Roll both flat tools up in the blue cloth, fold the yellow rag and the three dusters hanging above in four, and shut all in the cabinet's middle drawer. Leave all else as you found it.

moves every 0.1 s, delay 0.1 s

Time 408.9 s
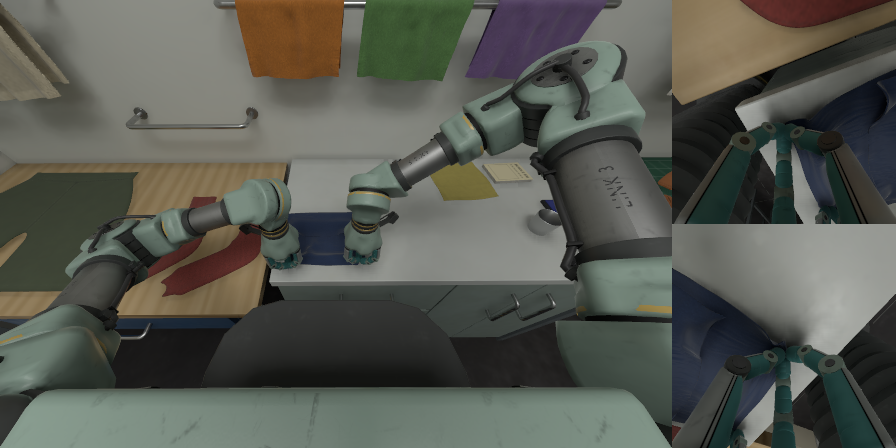C552 R514633325500600500503500400000t500493646i509506647m495502646e568530323 L466633322500600500484500599000t500507646i506498647m496497647e399589306 E500552

R501492489 L501491492
R501491489m519490486 L501491492500502500500
R501491489 L501491492500502500500
R501491490 L501491492500502500500t500485491m522513483
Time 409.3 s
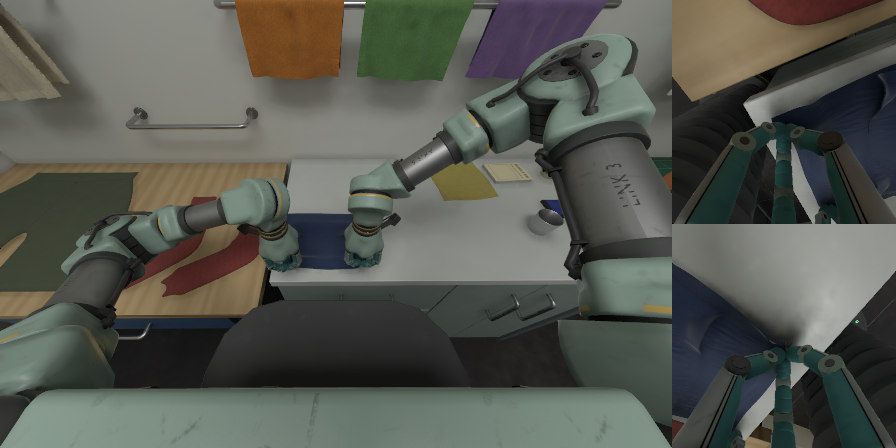C552 R514631323500600500503500400000t500493647i509506647m495502646e569529323 L466631320500600500486500599000t500507646i506498647m496497647e399587306 E500552

R501492489 L501491492500502500500
R500492490 L501492492500502500500
R500492489 L501492492500502500500e502498502
R500492490 L501492492500502500500
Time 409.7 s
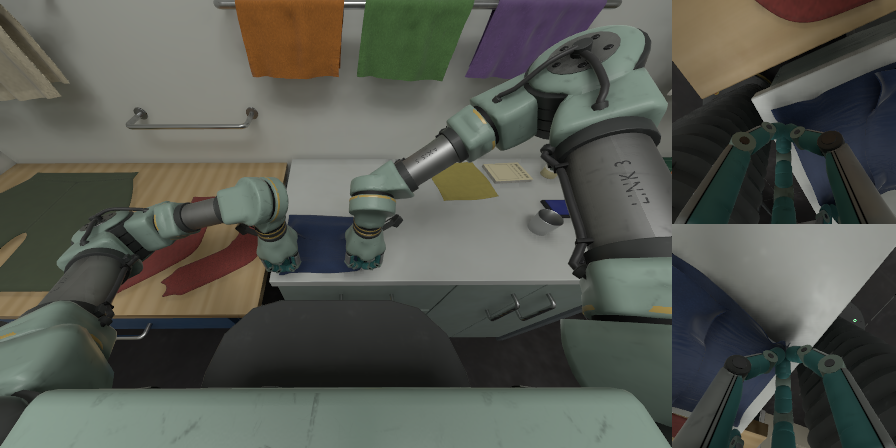C552 R514629320500600500503500400000t500493647i509506647m495502646e569527322 L466628318501600500488500599000t500507646i506498647m496497647e398585307 E500552

R501492490 L502491492500503500500
R501492490 L502491492t500491495i485507490m514509490
R501492491 L501492493t500498498i494502496m505504496
R501493492 L501494493500501500500t500499499i495502497m504503497
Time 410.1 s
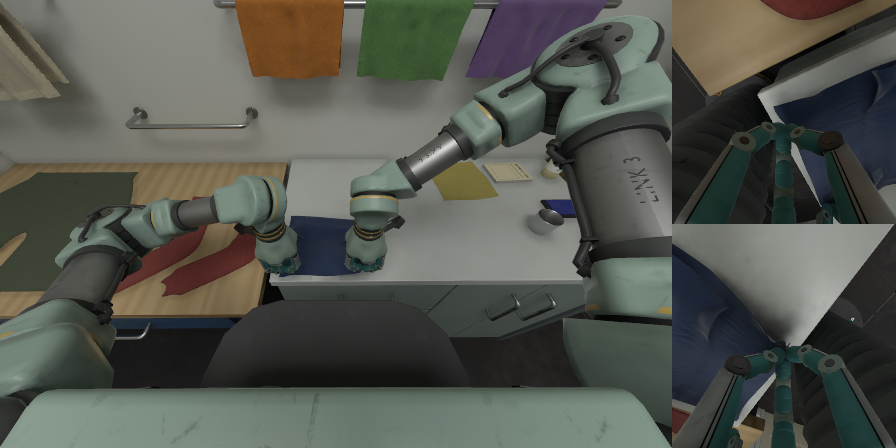C552 R514626317500600500503500400000t500493647i509506647m495502646e569525321 L467626316501600500491500600000t500508646i506498647m495497648e398583308 E500552

R500495494 L500495495
R500497496
R500498497 L500498498500501501500
Li495502497
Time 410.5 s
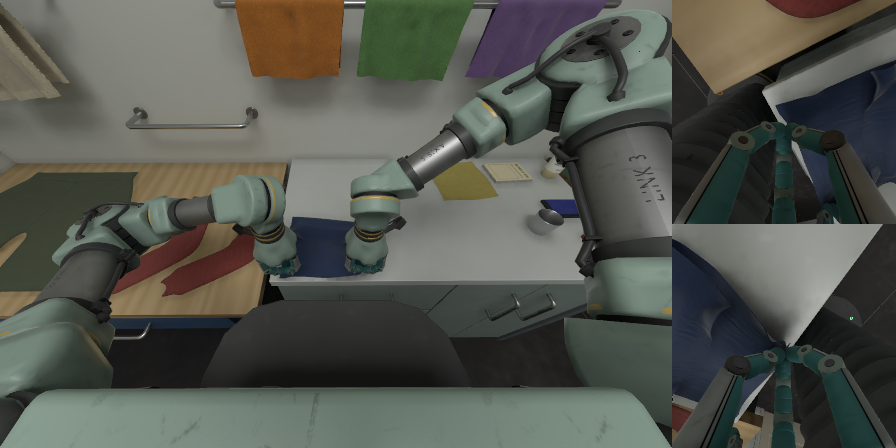C552 R514625315500600500503500400000t500493647i509506647m495502646e570524321 L466625315501600500491500600000t500509646i507498647m494497648e398582309 E500552

L501499499
hold
hold
L501500501t500499499i497501498m502503497
L501502502500501500500t500506500i504497499m494498499
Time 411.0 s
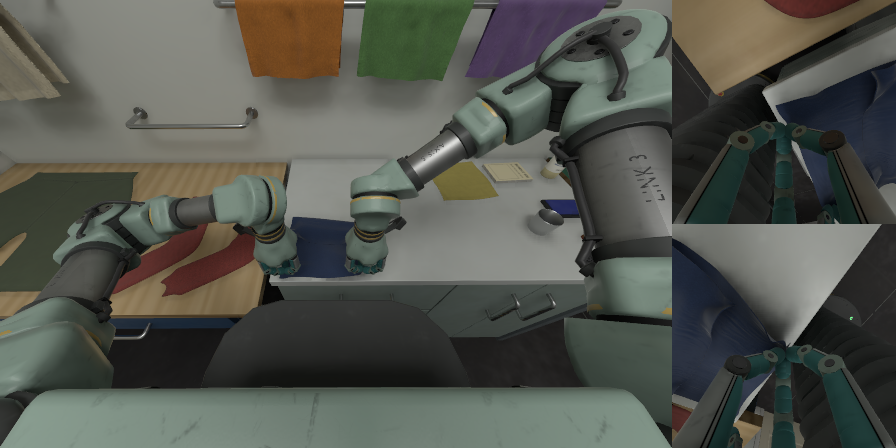C552 R514625315500600500503500400000t500493647i509506647m495502646e570524321 L467625315500600500492500600000t500509646i507498647m494497647e399582309 E500552

L502504505t500513500i513492500m486493500
L502505506500502500500t500514500i515491500m484491500
L502506506501502500500m488493500
L502507506501503500500t500504500m494496500
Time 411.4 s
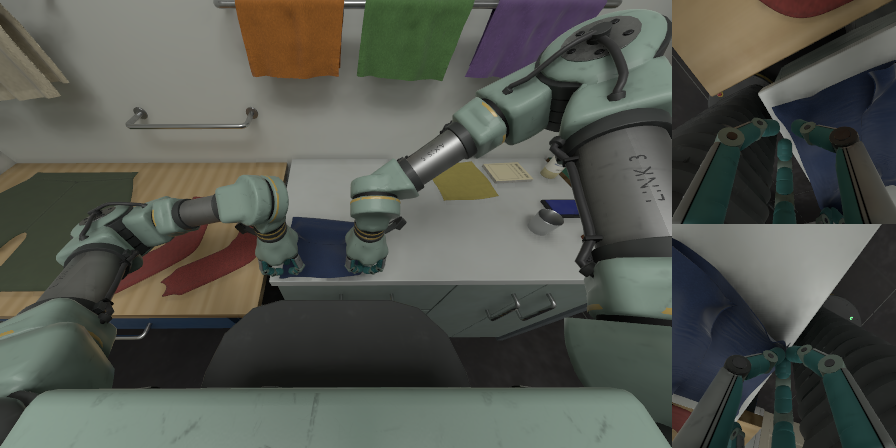C552 R514625315500600500503500400000t500493647i509506647m495502646e570524321 L467626316500600500493500600027t500522646i519491646m481490647e399584308 E500552

L502508504i502498500m498498500
L501508503500503500500i500499500m500499500
L501508501m501500500
L501508500
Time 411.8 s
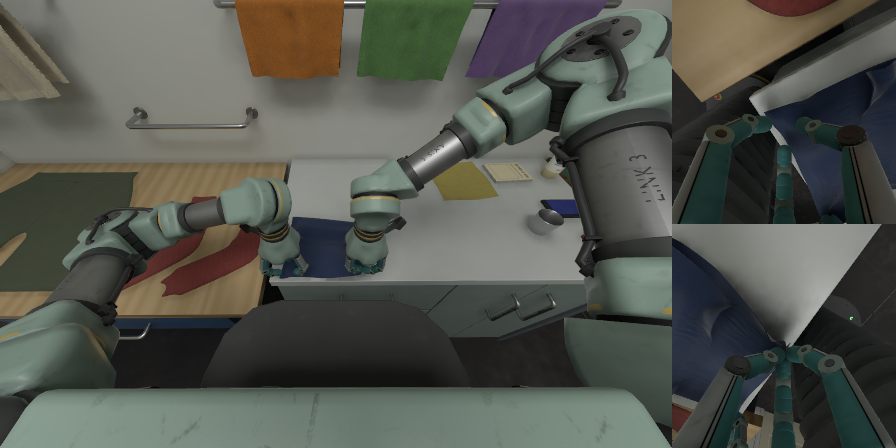C552 R514625315500600500503500400000t500493647i509506647m495502646e569524321 L467629318500600500496500600034t500525646i522488646m478488647e400587307 E500552

L501509499i499500500m501500500
L501509499
L500508499
L500506499
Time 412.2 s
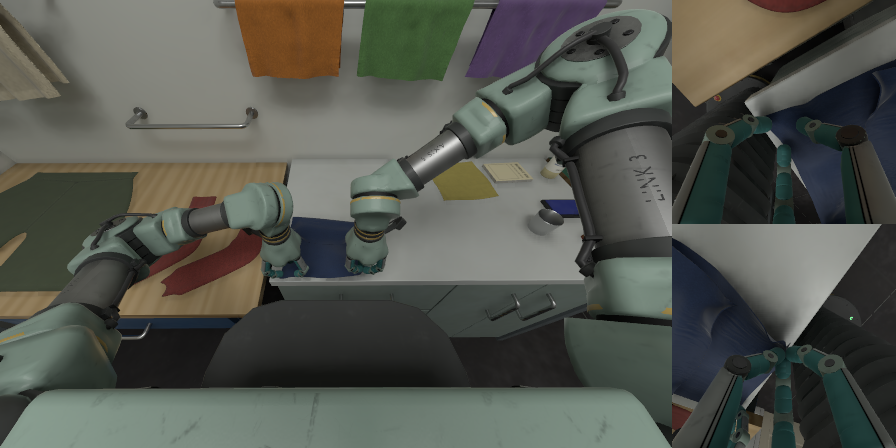C552 R514625315500600500503500400000t500493647i509506647m495502646e570524321 L467632318500600500497500600033t500525646i521488646m479488647e400589306 E500552

Le501509495
hold
Lt500498500i497501499m503502499
Lt500495498i493504497m507504497
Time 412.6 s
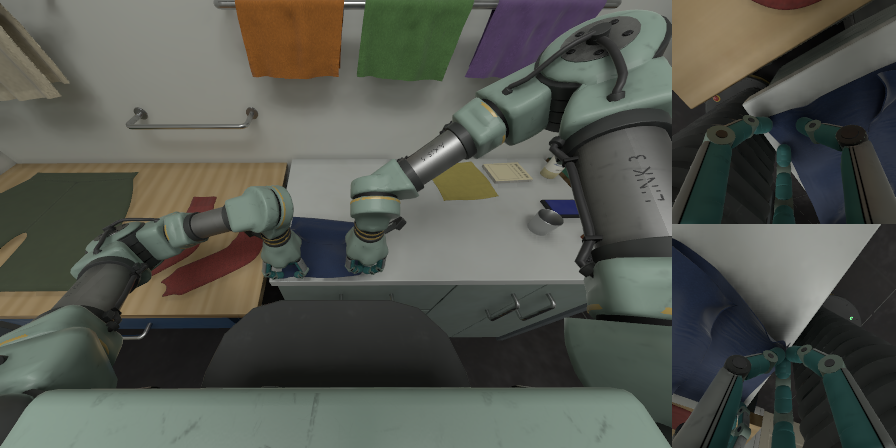C552 R514625315500600500503500400000t500493647i509506647m495502646e569524321 L467633318500600500497500600032t500524646i521488646m479488646e400591305 E500552

Lt500494498i492504497m508505497
Lt500497499i495503498m505503498
Li499500500m501501500
Lt500501501i502499501m499499501
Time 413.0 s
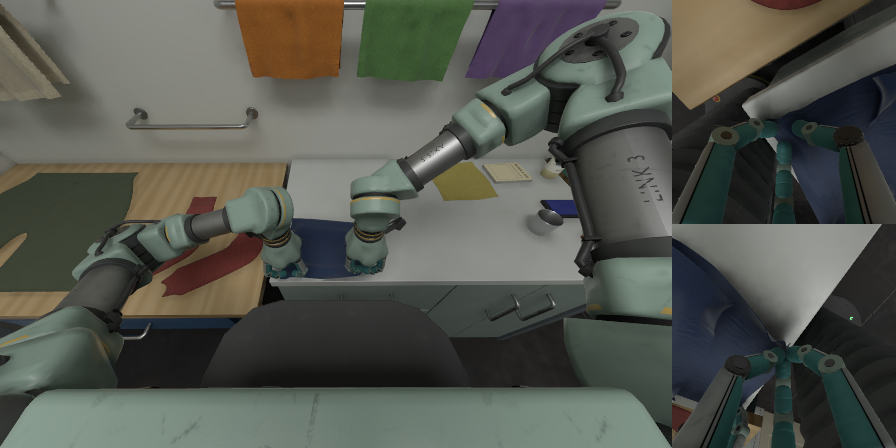C552 R514625315500600500503500400000t500493647i509506647m495502646e569524321 L467634318500600500497500600018t500519644i514492643m486492644e400592305 E500552

Lt500502502i503499502m498499502
Li503499502m497498502
Lm498499501
hold
Li500500501
Lt500498500i496502499m503502499
Lt500495498i492504497m507504497
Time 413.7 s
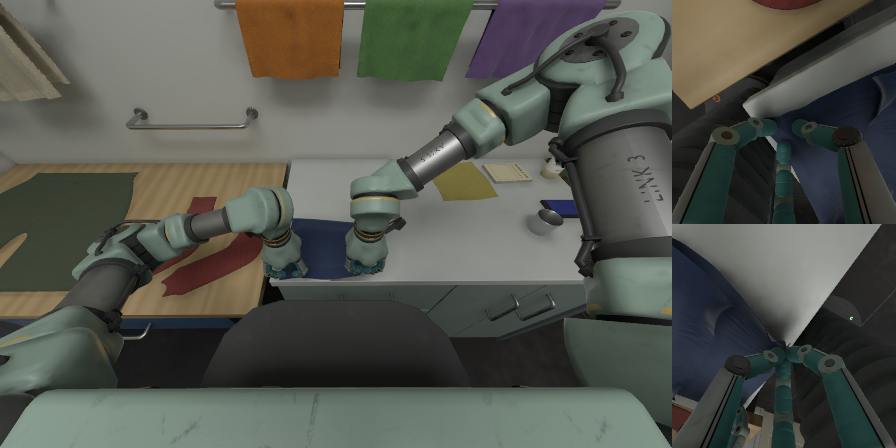C552 R514625315500600500503500400000t500493647i509506647m495502646e569524321 L467634318500600500497500600020t500519646i515491645m485491645e400592305 E500552

Lt500494498m508505497
Li495503498
L501499499t500497500i497502499
Lt500497500i497502499m502501499
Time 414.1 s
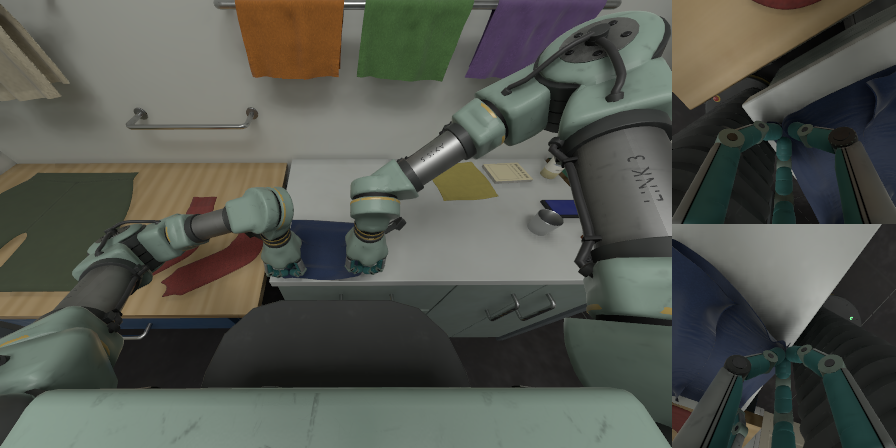C552 R514625315500600500503500400000t500493647i509506647m495502646e569524321 L467634318500600500497500600007t500514644i509495643m492495643e400592305 E500552

Lm502501499
Lt500497499i497502499m503501499
hold
Lt500497499i497502499m502502500
Lm502502500
hold
Lt500497499i497502499m503502499
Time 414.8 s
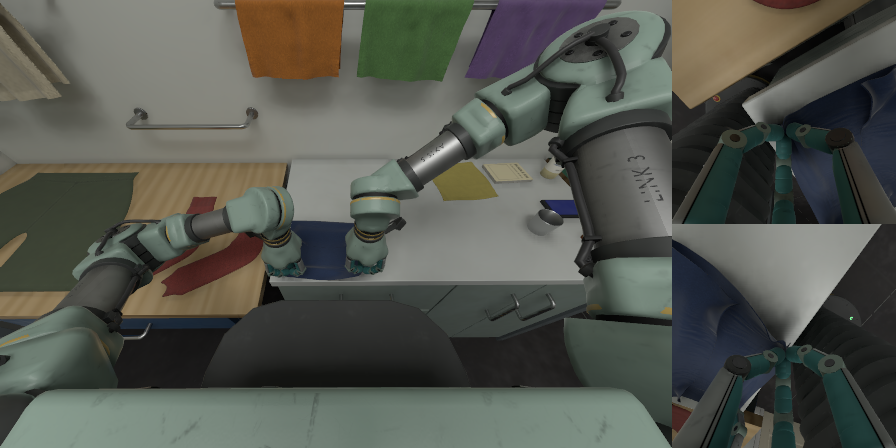C552 R514625315500600500503500400000t500493647i509506647m495502646e569524321 L467634318500600500497500600002t500512645i507495643m494496643e401592305 E500552

hold
Lt500496499
Li496503498
hold
Lt500496498m504502498
hold
Li496503498
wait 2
L500497499t500494497i494504496m505504497
L500494499t500489495i488508492m511507493
L501490499t500488494i486509491m512508492
L501488500t500488494m512508492
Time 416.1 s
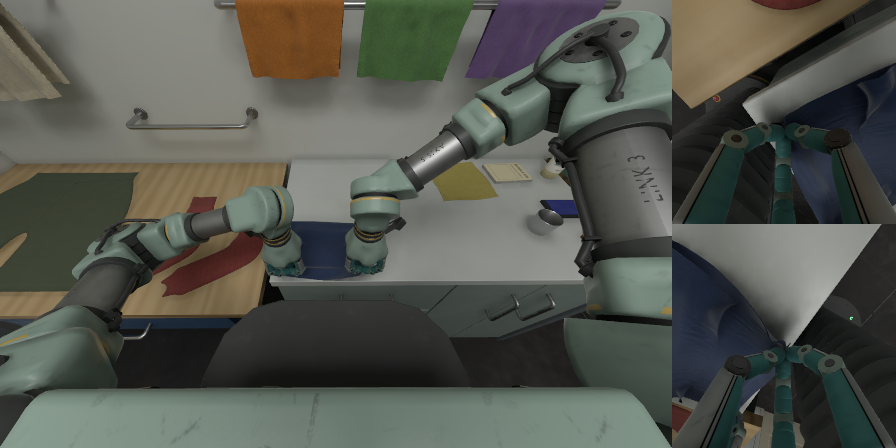C552 R514625315500600500503500400000t500493647i509506647m495502646e569524321 L467633318500600500497500600000t500510645i506496643m496496643e400590306 E500552

L501486500i486509490
L501485500t500488493
L501485500i485508490m513508491
L501485500t500488494
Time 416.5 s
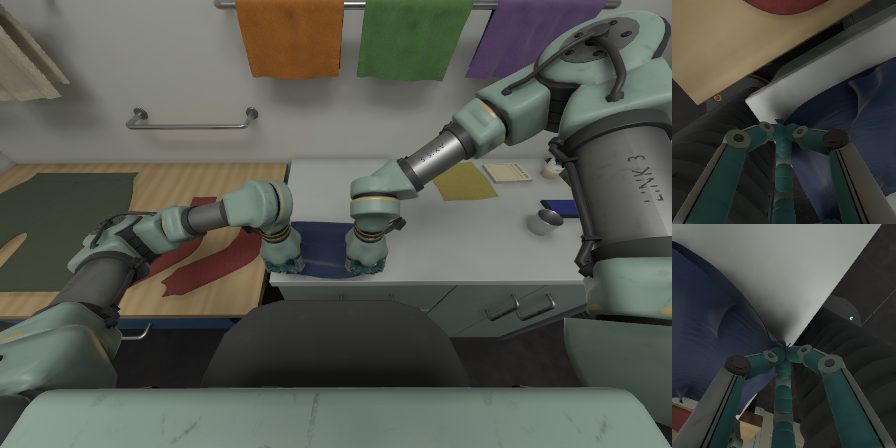C552 R514625315500600500503500400000t500493647i509506647m495502646e569524321 L468629319500600500497500600000t500509644i506499643m495497643e400586308 E500552

L501487500
L501489500
hold
Lt500488493
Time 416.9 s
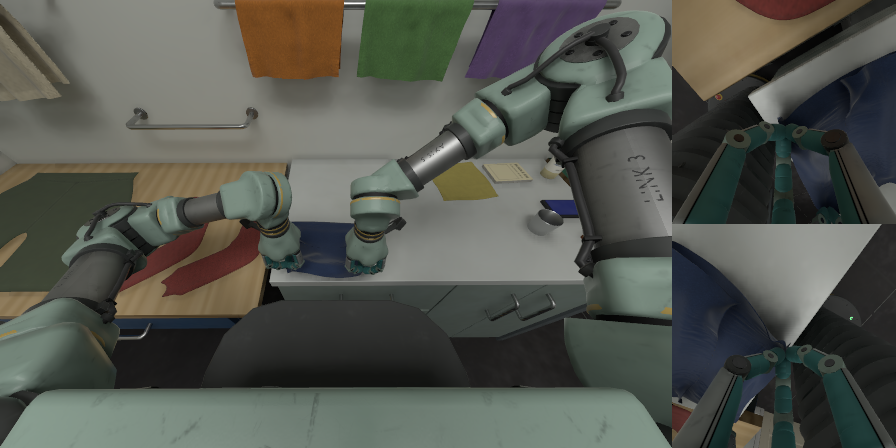C552 R514625315500600500503500400000t500493647i509506647m495502646e569524321 L468625319500600500497500600000t500509645i506498643m495496643e400583309 E500552

hold
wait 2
R501498500 L500497500
R500496501 L500496501
R500493504499500500500 L500493503499500499500
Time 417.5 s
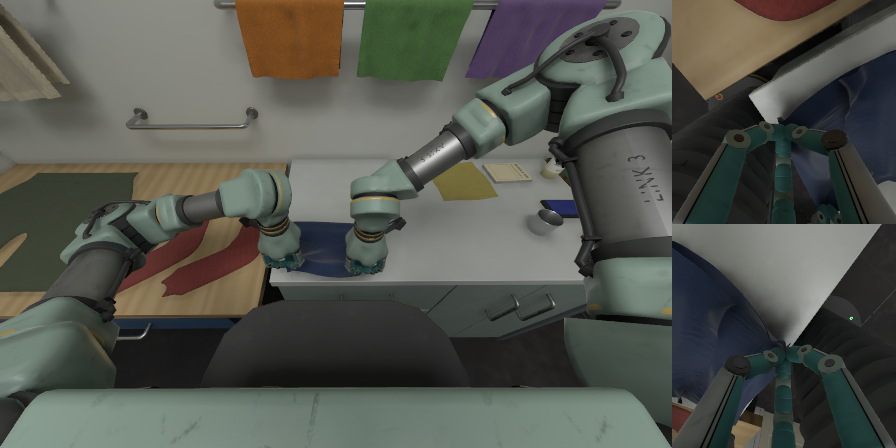C552 R514625315500600500503500400000t500493647i509506647m495502646e569524321 L468625319500600500497500600000t500508645i506498643m495496643e400583310 E500552

R500490506 L500491505
R500487509498501500500 L500489508498500500500
R500485511498501500500 L501487510498500500500
R500484514498500500500 L501487512497500500500
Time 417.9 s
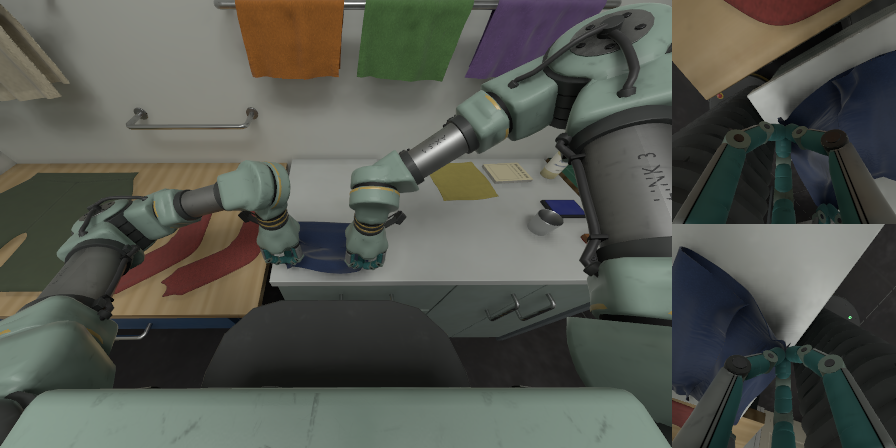C552 R514622318500600498503498400000t500493647i509506647m495502646e571522320 L468622322500600498497502600000t500508645i506498643m495496643e400580311 E500552

R501484516497500500500 L501487513497500500500
R500484517497500500500 L500487515497500500500
R500485518497500500500 L500487516497500500500
R500485519497500500500 L500488517497500500500
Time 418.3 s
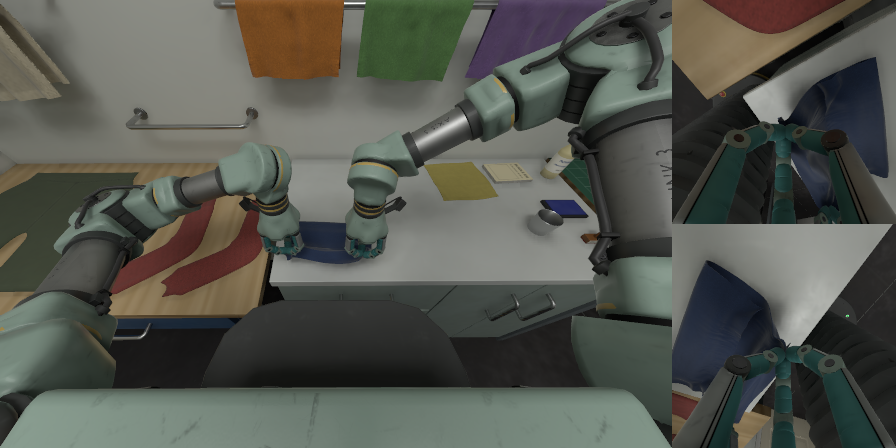C552 R514617323500600495503495400000t500493647i509506647m495502646e572520319 L468618326500600495497505600000t500508645i506498643m495497643e401576313 E500552

R500486520496500500500 L500488518496500500500e508495506
R500486521496500500500 L501489518496500500500
R500488521496500500500 L501490519496500500500
R500489522497500500500 L501491519497500500500
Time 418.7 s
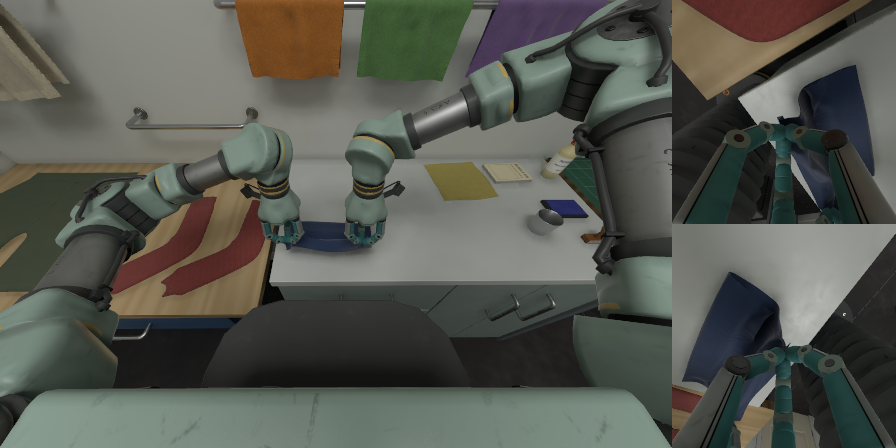C552 R514613330501600490502490401000t500493647i509506647m495502646e572519319 L468615332500599490497510599000t500508645i506498643m495497643e404574314 E500552

R500491522497500500500 L500493519497500500500
R500494522496500500500 L500495519497500499500
R500497523496500500500 L500497520496500499500e510491507
R500499523496500500500 L500498520496501499500
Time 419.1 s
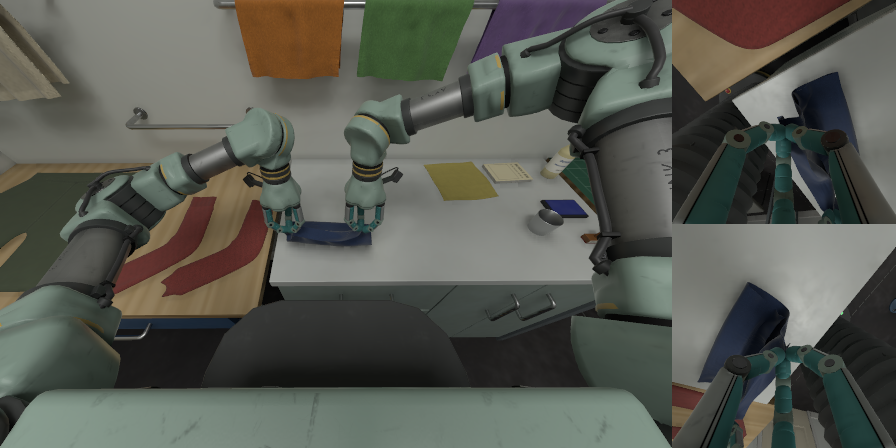C552 R514610338501599486503486401000t500493647i509506647m495502646e571520320 L468613339501599486497514599000t500508645i506498643m495497643e406572316 E500552

R500500523495501500500 L500499521496501500500
R501501524495501500500 L500500520496501500500
R501501524495501500500 L500500521495501500500
R501502523496501500500 L500501520495501500500
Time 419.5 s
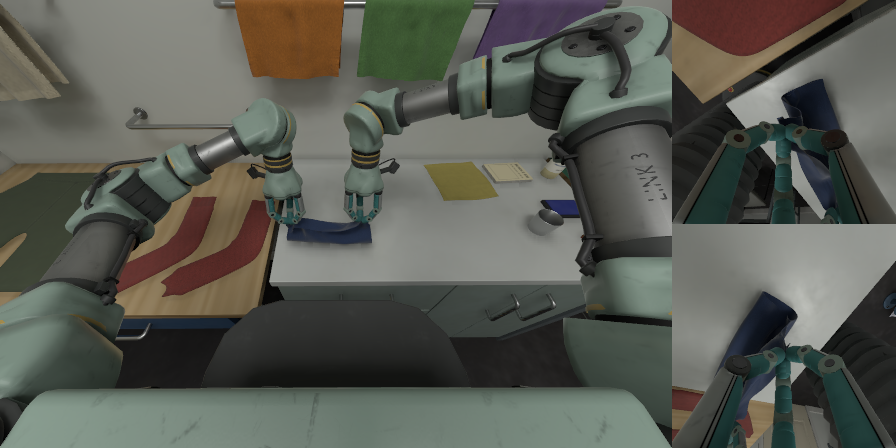C552 R514611346501598480502480402000t500493647i509506647m495502646e567524321 L468614346500598480498520598000t500508645i506498643m495497643e410569318 E500552

R500503522496501500500 L500501519495501500500
R500504522496501500500 L500503518496501500500e516494507
R500506521496501499500 L501504518497500499500
R501508521496501499500 L501507518497500499500
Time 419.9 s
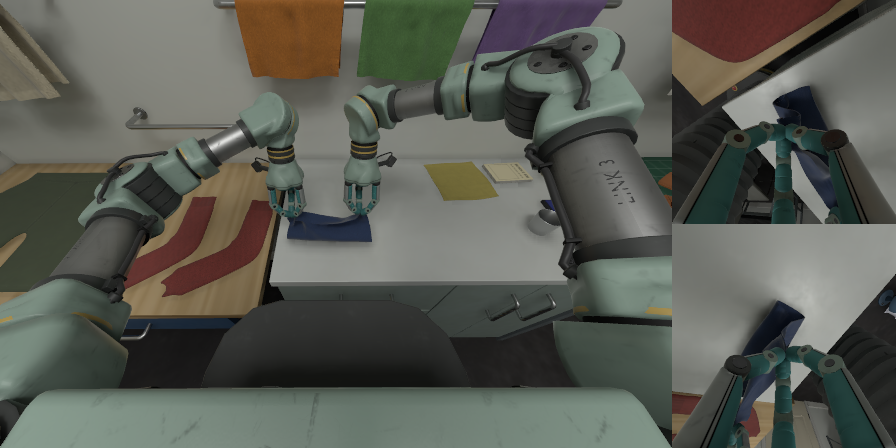C553 R514612347500597475500475403000t500493647i509506647m495502646e563528317 L468614346500597475500525597000t500508645i506498643m495497643e415567315 E500552

R501510520496501499500 L501509517497501499500
R501513519496501500500 L500511516496501500500
R500515518496500500500 L500513516496501500500
R500516517496500500500 L500513515496501500500
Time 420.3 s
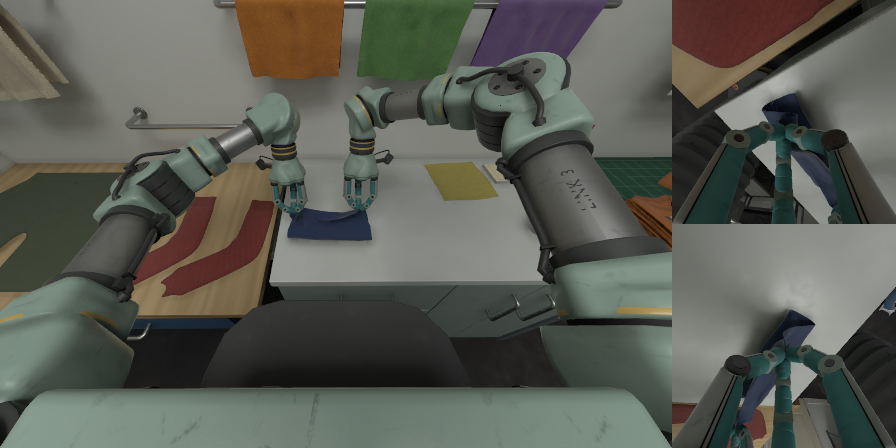C553 R515616354501596470499470404000t500493647i509506647m495502646e556534319 L469618352501596470500530596000t500508645i506498643m495497643e421568316 E500552

R501516515497500500500 L501514513497501500500
R500516513497501500500 L501513512497500500500
R501516512497501500500e473538502 L500513511497500500500
R501516510497500500500 L500512510
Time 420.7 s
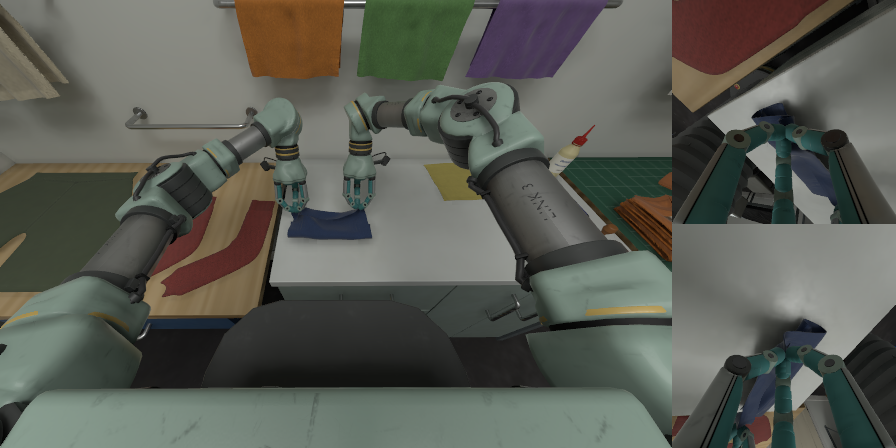C553 R515621359500594466499466406000t500493647i509506647m495502646e548544320 L469622356501594466501534594000t500508645i506498643m495497643e428570317 E500552

R501515508 L500512508498500500500
R501513505498500500500 L500511506
R500511503 L500509503498500500500
R500508501499500499500 L500506502
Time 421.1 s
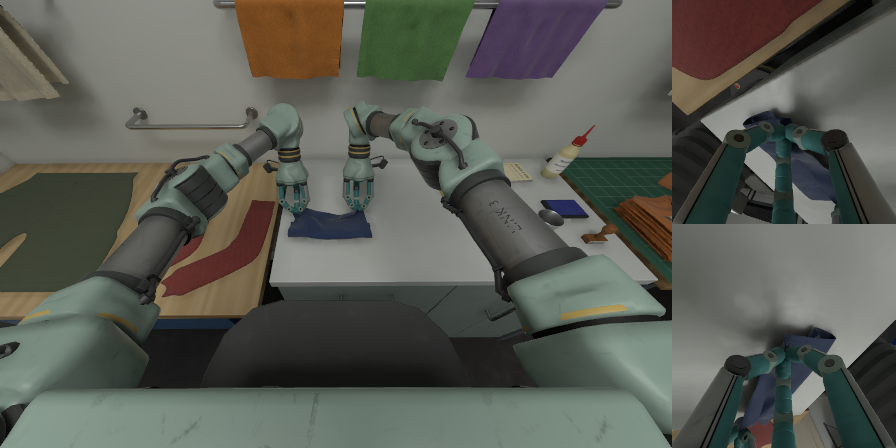C553 R515626362500593464499464407000t500493647i509506647m495502646e543551320 L469626359501593464501536593000t500508645i506498643m495497643e433571318 E500552

R501505499e468533492 L500504500
Re476525493
hold
R503499494500501500500
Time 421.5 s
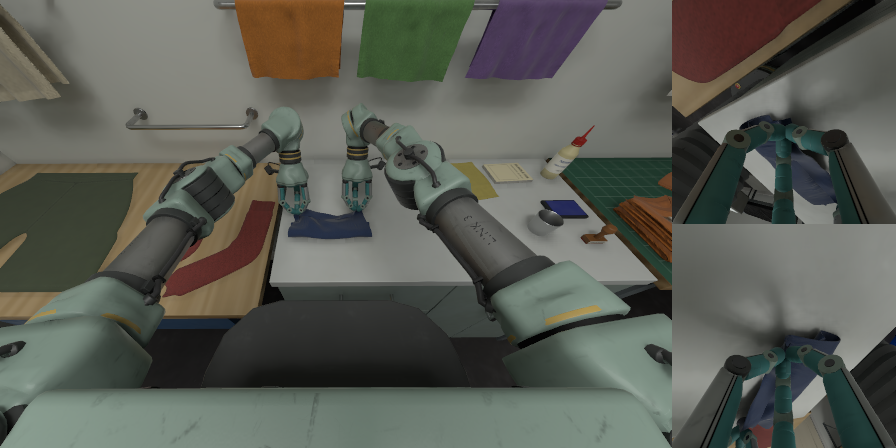C553 R514629364501593463499463407000t500493647i509506647m495502646e532562318 L468628360500593463501537593000t500508645i506498643m495497643e436572318 E500552

R502498494500500500500 L501498498
hold
hold
R502498494
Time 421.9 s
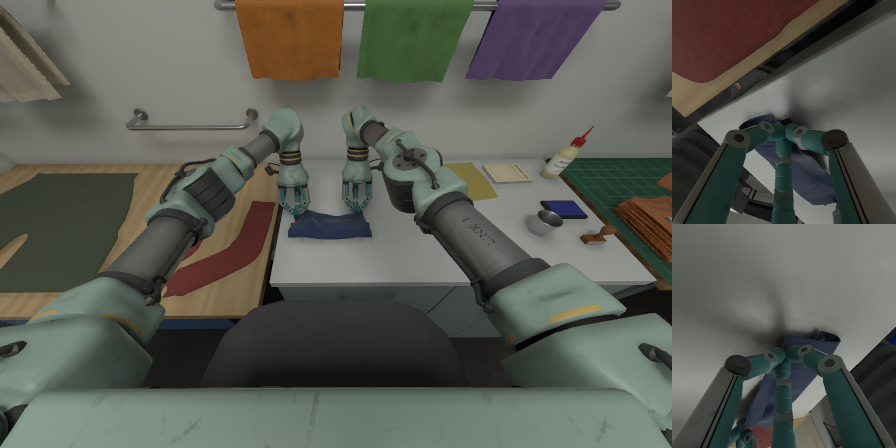C553 R514629364501593463499463407000t500493647i509506647m495502646e532562317 L469629360500593463501537593000t500508645i506498643m495497643e436573318 E500552

hold
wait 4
L500498497
hold
L500498496
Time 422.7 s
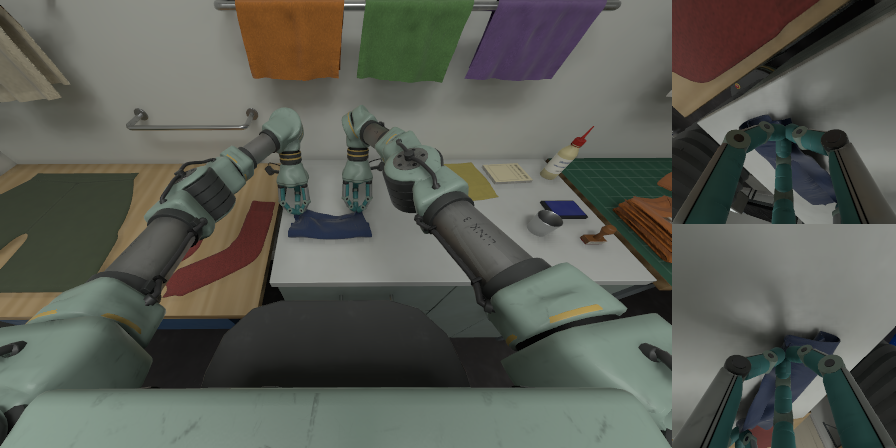C553 R514629364501593463499463407000t500493647i509506647m495502646e532562318 L469629360500593463501537593000t500508645i506498643m495497643e436572318 E500552

hold
hold
hold
Re495504498 L500498498
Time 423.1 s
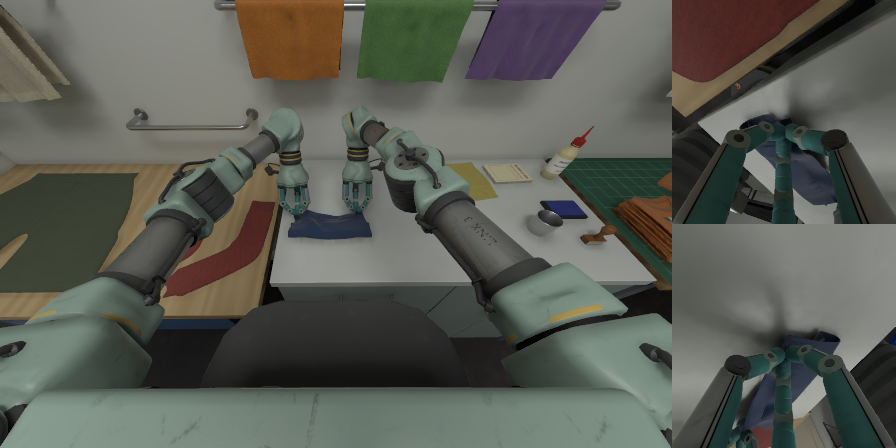C553 R514629364501593463499463407000t500493647i509506647m495502646e533562318 L469629360500593463501537593000t500508645i506498643m495497643e436573318 E500552

R502498495e501500499 L499498499
R502498496502500500500e510498503 L499498501
R503498497503500500500e518495505 L499498502501500500500
R504498499e519495504 L499498503
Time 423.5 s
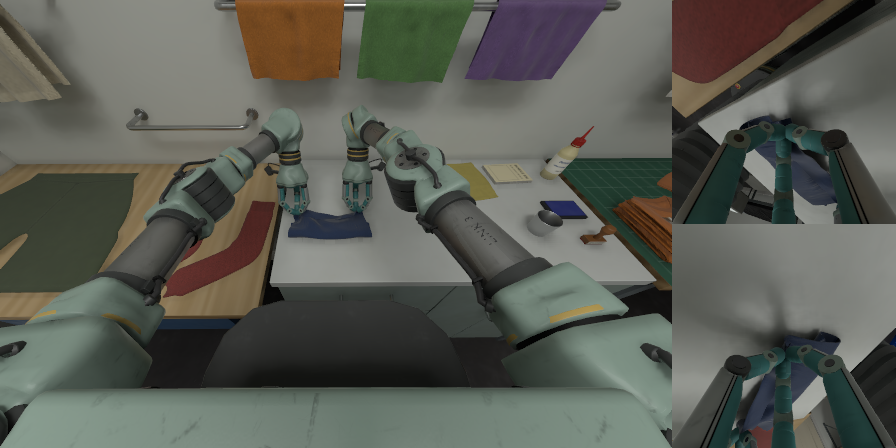C553 R515629364501593464499464407000t500493647i509506647m495502646e535561318 L468629360501593463501537593000t500508645i506498643m495497643e437572318 E500552

R504498499504500501500e515496503 L499499503502500500500
R503499499504500500500e512497503 L498499503
R502497500504500501500 L498497504502500500500
R503499500504500500500 L498498503
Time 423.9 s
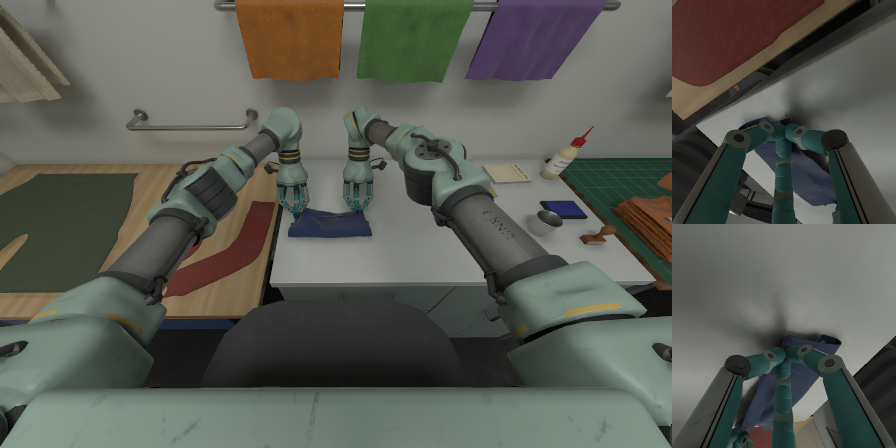C552 R518628369501595468500468405000t500493647i509506647m495502646e544558324 L470628366501594465500535594000t500508645i506498643m495497643e441570321 E500552

L499499503
R502498499503500500500 L499498502502500500500
L499498500
hold
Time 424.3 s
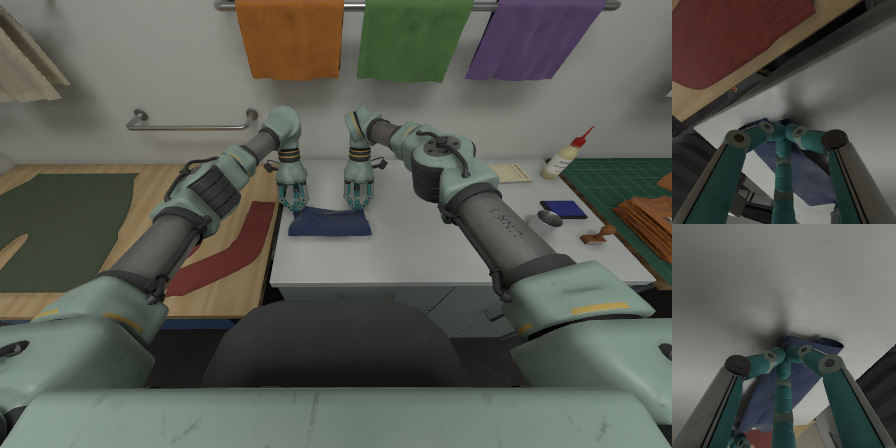C552 R518628370501596471500471404000t500493647i509506647m495502646e547557324 L470628367501594466500534594000t500508645i506498643m495497643e442570321 E500552

R501498497
hold
hold
hold
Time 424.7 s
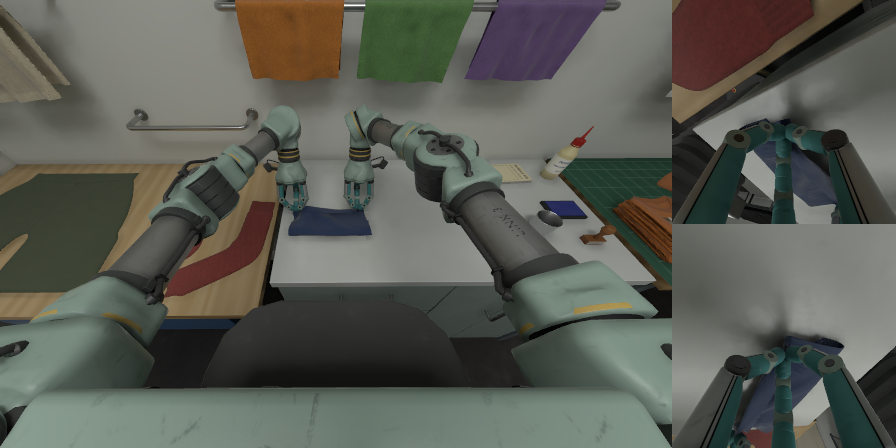C552 R518628371501596471500471404000t500493647i509506647m495502646e547557324 L470628367501594466500534594000t500508645i506498643m495497643e442570321 E500552

hold
Rt500514492i480488487m517492488 L500497498t500490494i487505492m511507492
R502497497501500500500t500502496i492495493m505499494 L500497499t500500498i497499498m501501498
Rt500489499i506503498m491507499 L500496499501500500500t500511501i509493502m489494502
Rt500485500i511506500m486510501 L500496499t500515502i513490503m485491503
R501497497501500500500t500486502i512507502m484511503 L500496499i512492503m487493503
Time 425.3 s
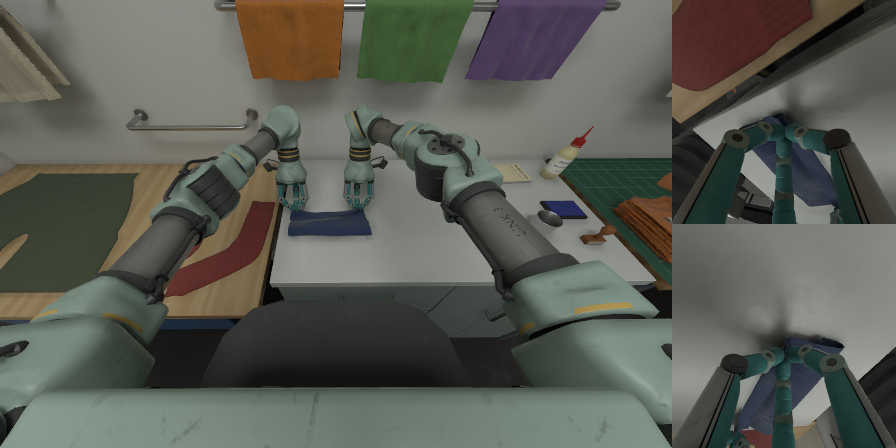C552 R519628371501596472500472404008t500487645i511506645m491504644e548556324 L470627368501594467500533594009t500515645i510495644m490494644e442570321 E500552

R501497497t500493501i507504501m491506502 L499497499501500500500t500505501m493496502
Rm497502500 L500497498
hold
Rm500499500
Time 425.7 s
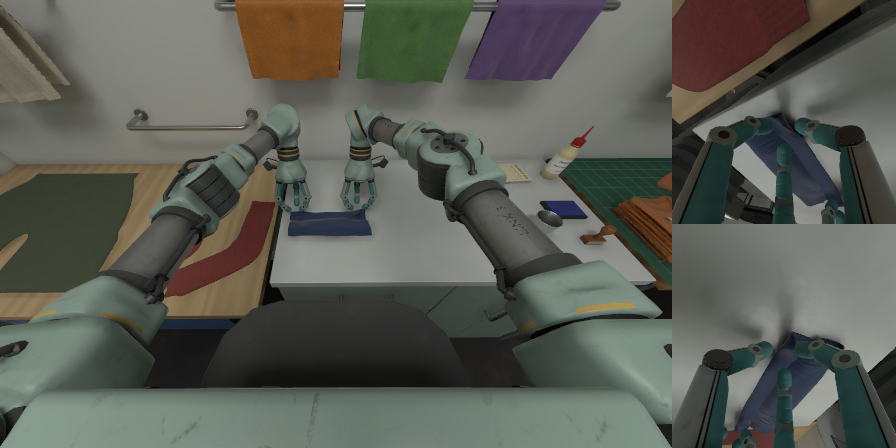C552 R519627371501596472500472404031t500476647i520511646m480512647e549556324 L470627368501595467500533595029t500523646i519489646m480489646e442570321 E500552

Rt500501500
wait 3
R501498496
R501498495
R501498494
hold
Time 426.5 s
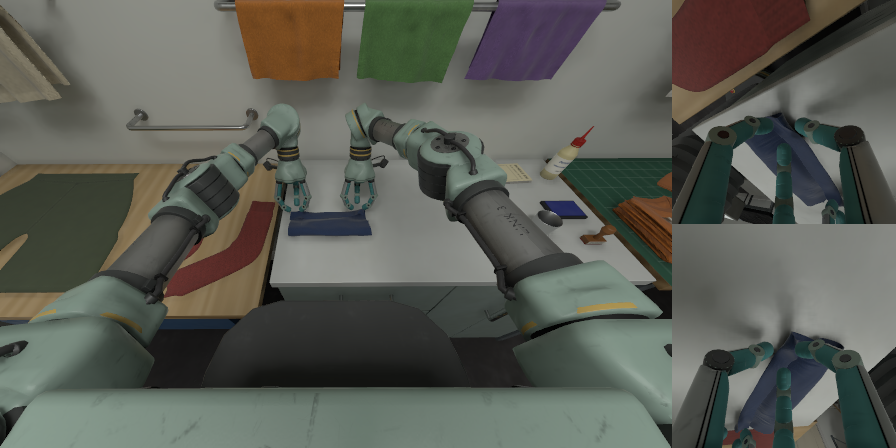C552 R519627371501596472500472404030t500477646i520512646m480511647e549556325 L470627368501595467500533595030t500523646i520489646m480489646e442570321 E500552

hold
hold
hold
R501495497502500500500 L500496497501500500500
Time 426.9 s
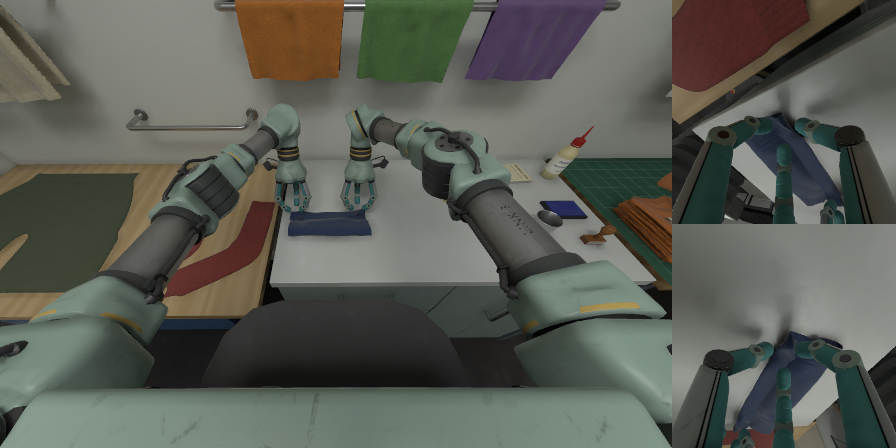C552 R519627370501596472500472404030t500477646i520512646m480511647e550555325 L470627368501595467500533595030t500523646i520489646m480489646e442570321 E500552

R502492496503500500500 L499493497502500500500
R502487496505500500500 L499488497504500500500
R503483496506500500500 L498484497506500500500
R503481496507500500500 L498481497508500500500
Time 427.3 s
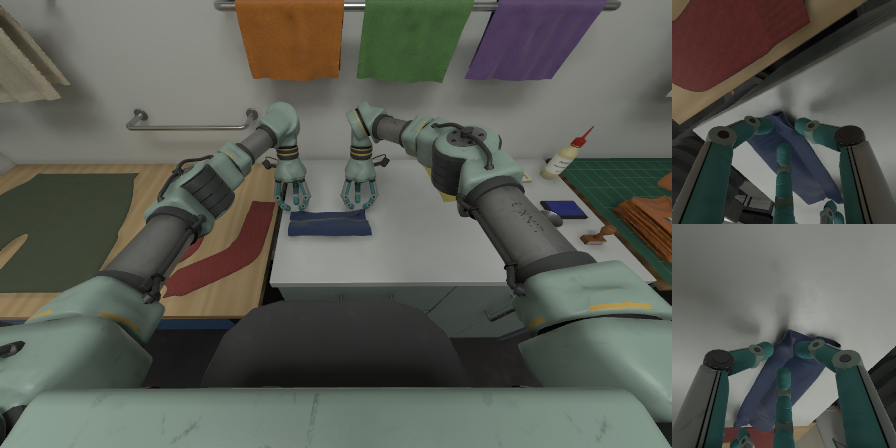C552 R519624370501597477500477403030t500477646i520512646m480511647e556552325 L470625368501596471500529596030t500523646i520489646m480489646e438569321 E500552

R503481495507500501500 L497481496508500500500
R503483495508500501500 L497483496508500500500
R503486495507500501500 L497485496508499500500
R503489494506500500500 L498488496508499500500
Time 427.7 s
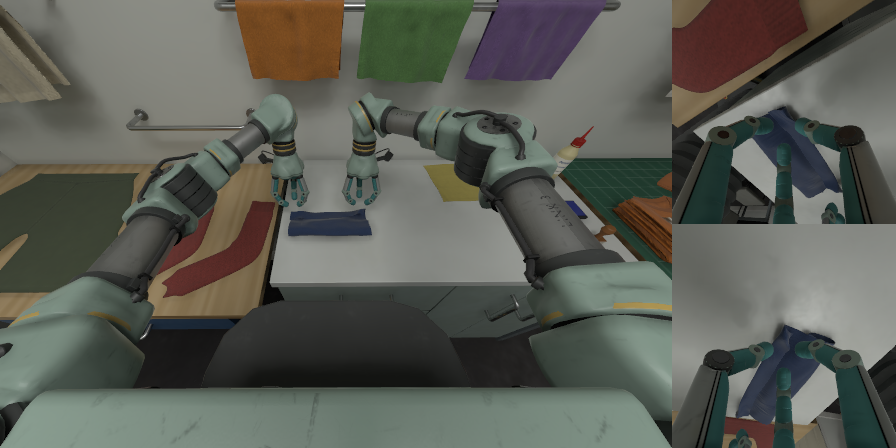C552 R520620369501599484501484401030t500477646i520512646m480511646e563549325 L469620368501598479500521598030t500523646i520489646m480489646e432569320 E500552

R502491493505500500500 L498490495507499500500
R502493490504500500500 L498492492506500500500
R503494488504500500500 L497492490505500500500
R503494485504500500500 L498493486505500501500
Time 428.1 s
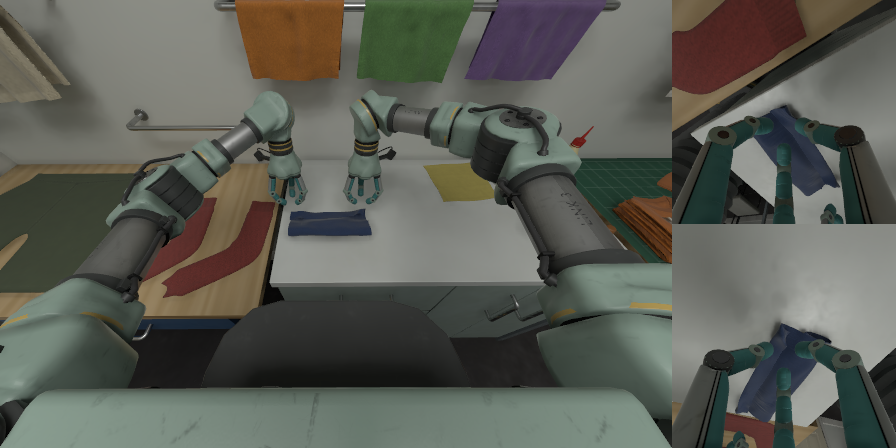C552 R521617368501599489501489401030t500477646i520512646m480511646e569546324 L468617367501599487499513599030t500523646i520489646m480489646e426569319 E500552

R503494483504499500500 L498493484505499501500
R502494480504499500500 L498494480505499500500
R503495478504499500500 L498495478504499500500
R502496476504500501500 L498496475504500500500
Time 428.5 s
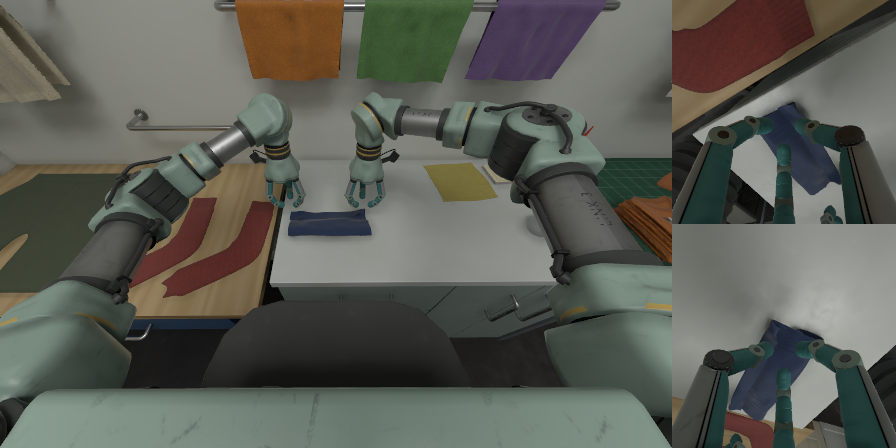C552 R521616363501600494501494400030t500477646i520512646m480511646e575545323 L467616362500600493498507600030t500523646i520489646m480489646e419569317 E500552

R502496475504500501500 L498496474504500500500
R502497476 L498496474504500500500
R502498477503499500500 L498497476504499500500
R502499481 L499498480
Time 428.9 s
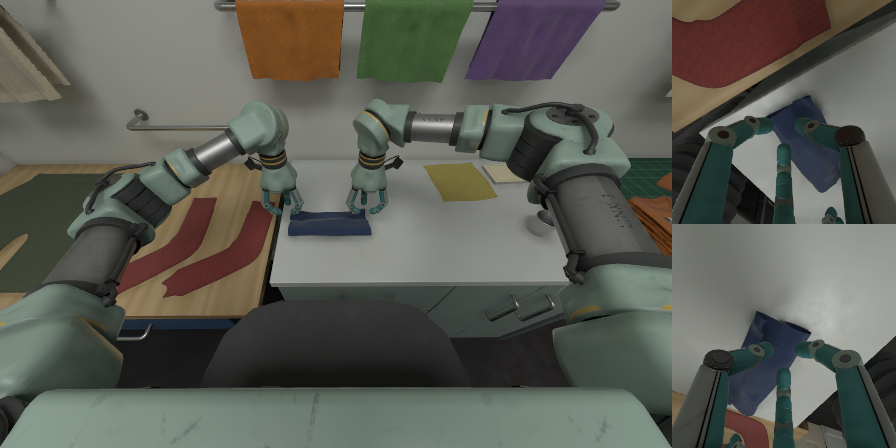C552 R523615358500600499501499400030t500477646i520512646m480511646e583544324 L467615358500600498499502600030t500523646i520489646m480489646e411570317 E500552

R501499485 L499499486502500500500
R501499491501500500500 L500499491501500500500
hold
hold
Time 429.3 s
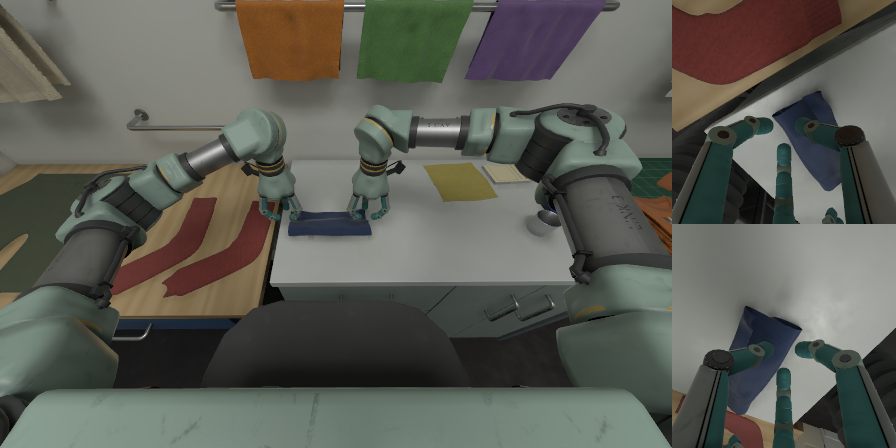C552 R523615355500600500501500400030t500477646i520512646m480511646e585544324 L467615354500600500499500600030t500523646i520489646m480489646e408570316 E500552

hold
L500498499
hold
R500498500 L500498500
R500499501
hold
R500499500
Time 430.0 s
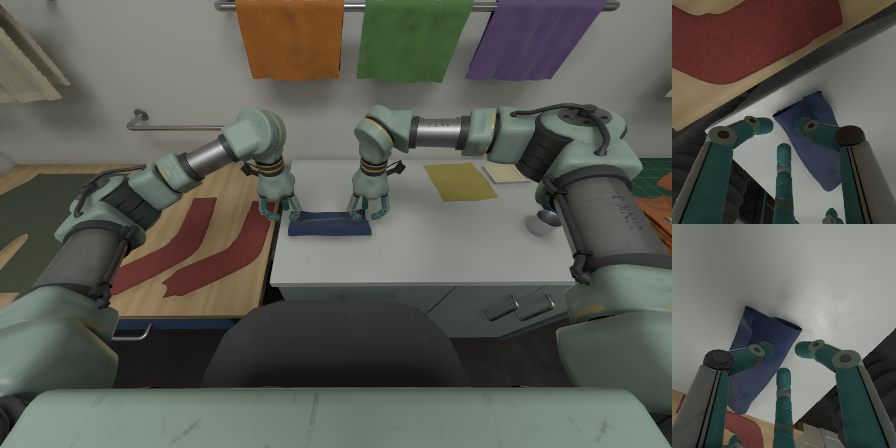C552 R523615355500600500501500400030t500477646i520512646m480511646e585544324 L467615354500600500498500600030t500523646i520489646m480489646e408570316 E500552

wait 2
R500500499t500501500i499500500m502499500 L501500499t500499500i499501500m501501500
R500503499t500505499i494497498m507497498 L501503500t500495499i494503498m506503498
R501506499t500502499i498499499m503499499 L502506500t500498499i498501499m502501499
R501509499t500505498i494496497m507496497 L502508500t500495498i494504497m506503497
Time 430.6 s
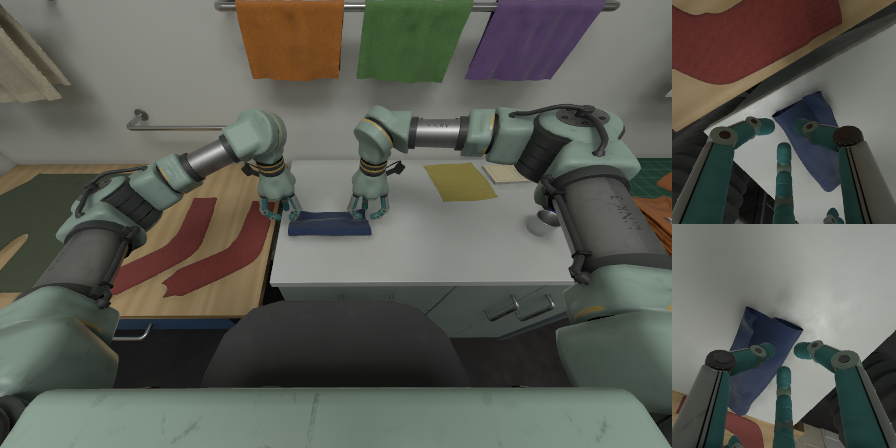C552 R523616355500600500501500400023t500481646i517510645m484510645e585544324 L467616355500600500499500600022t500520646i516490645m484491645e409571316 E500552

R501510500t500498501i502501501m498501501 L503510499t500502501i502499501m498499501
R501510500 L503510499
R501510500i503502502 L503510499
R501510499m498501501 L503510500
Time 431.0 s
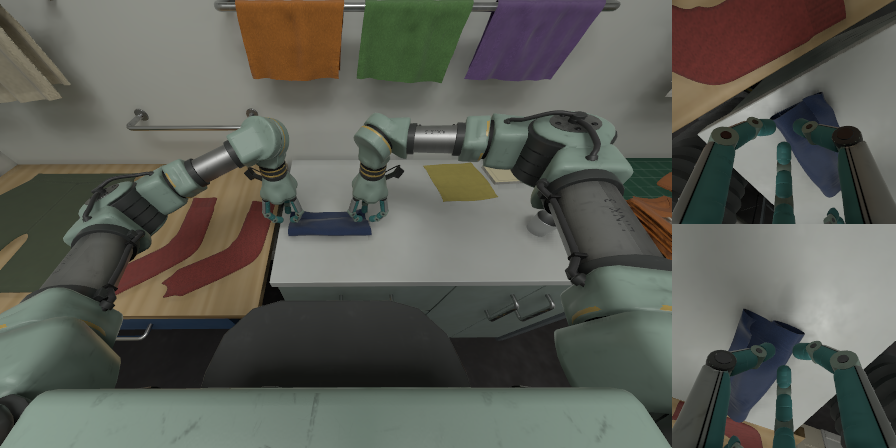C552 R523620355500600500501500400026t500479647i518511646m483510646e585547324 L468619355500600500498500600025t500521647i518490646m482490646e410573316 E500552

R501510499 L503510499
R501510500 L503510500e507514499
R501510500 L503510500
R501510500 L502510499
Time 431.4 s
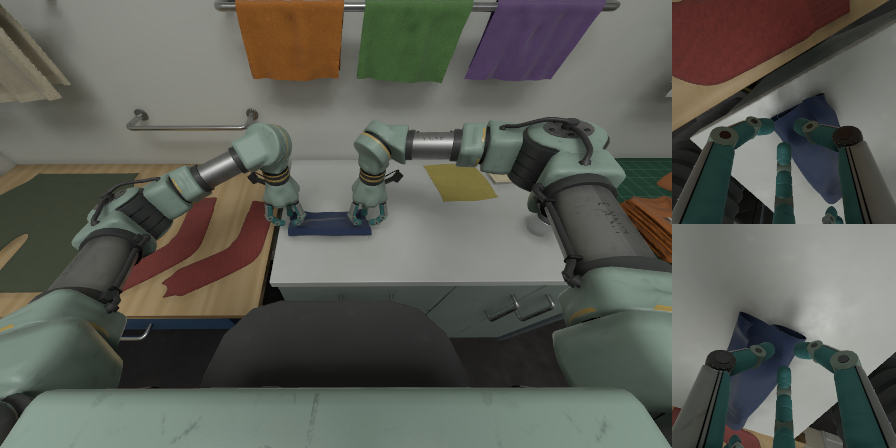C552 R523624356500600500501500400027t500479647i518511646m482510647e585549324 L469623355500600500499500600026t500522647i518490646m482490646e411577316 E500552

R501508499 L502508499
R501506499 L501505499
L501503499
L501501499
